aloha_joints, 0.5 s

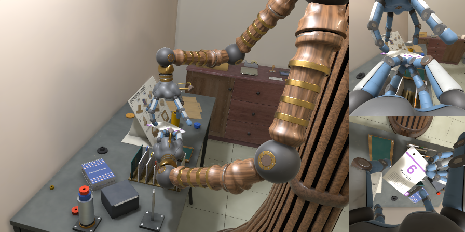R joints 48 36 -92 102 46 -97 -5, 535 -66 263, -13 12 -98, 55 84 3, 118, tips 0 -69 179, 144 0 160, 0 69 179, -144 0 160. L joints 87 28 -126 73 141 -55 6, 501 14 226, 25 -97 0, -69 -18 70, 4, tips 0 12 177, 11 1 178, -1 -12 177, -12 0 177. Torso joints 711. Base. Camera 263 1052 878, 19 -87 -46, -97 -25 7
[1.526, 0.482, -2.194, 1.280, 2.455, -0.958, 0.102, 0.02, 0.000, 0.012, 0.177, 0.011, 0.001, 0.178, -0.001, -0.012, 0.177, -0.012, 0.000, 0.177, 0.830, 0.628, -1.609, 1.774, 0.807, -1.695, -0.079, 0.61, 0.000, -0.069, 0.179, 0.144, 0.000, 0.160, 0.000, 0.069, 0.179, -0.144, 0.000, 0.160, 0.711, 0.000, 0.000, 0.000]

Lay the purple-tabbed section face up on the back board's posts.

[1.525, 0.481, -2.192, 1.278, 2.456, -0.960, 0.101, 0.00, -0.001, -0.007, 0.165, -0.018, -0.003, 0.157, 0.004, 0.014, 0.158, 0.016, 0.007, 0.157, 0.963, 0.560, -1.671, 1.742, 0.814, -1.560, -0.202, 0.56, 0.000, -0.064, 0.179, 0.146, 0.000, 0.158, 0.000, 0.064, 0.179, -0.146, 0.000, 0.158, 0.711, 0.000, 0.000, 0.000]
